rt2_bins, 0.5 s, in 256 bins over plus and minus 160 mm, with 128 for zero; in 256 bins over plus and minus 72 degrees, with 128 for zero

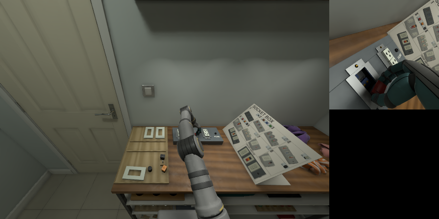R 600 -63 66, -11 11 -99, 3 -99 -12, 25, tips 13 19 105, 20 57 105, 6 57 105. Base. Camera 29 159 677, 82 0 -57, 0 -100 0

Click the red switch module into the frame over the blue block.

0 125 129 130 120 109 126 223 128 128 128 128 128 128 128 128 128 128 128 128
